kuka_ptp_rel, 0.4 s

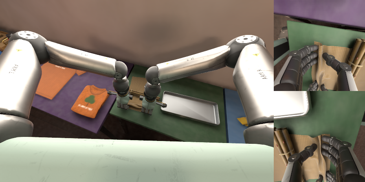R joints 89 19 -115 115 -67 -11 19, 387 -61 18, 0 1 -100, -96 27 0, 12, tips 0 -15 144, 23 16 146, 0 14 147, -23 13 147. L joints 90 23 -115 112 -66 -10 -18, 416 87 18, 1 0 -100, 97 -26 1, 13, tips 0 17 144, 23 -13 146, 0 -13 146, -23 -13 146. Torso joints 746. Base. Camera 122 2 658, 53 1 -85, 3 -100 0

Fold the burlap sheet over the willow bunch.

R: PTP_REL {A1 0.12, A2 0.10, A3 0.08, A4 -0.26, A5 -0.02, A6 0.24, A7 -0.33}
R: GRIP(0.0)
R: SET_thumb({thumb_x 0.0, thumb_y 4.3, thumb_z -0.4})
R: SET_index({index_x 0.0, index_y -4.4, index_z -0.3})
R: SET_middle({middle_x 0.0, middle_y -5.7, middle_z -0.3})
R: SET_ring({ring_x 0.0, ring_y -5.2, ring_z -0.3})
L: PTP_REL {A1 0.03, A2 0.03, A3 0.02, A4 -0.26, A5 0.03, A6 0.13, A7 -0.27}
L: GRIP(1.8)
L: SET_thumb({thumb_x 0.0, thumb_y -4.0, thumb_z -0.2})
L: SET_index({index_x 0.0, index_y 4.9, index_z -0.2})
L: SET_middle({middle_x 0.0, middle_y 5.6, middle_z -0.4})
L: SET_ring({ring_x 0.0, ring_y 5.1, ring_z -0.1})
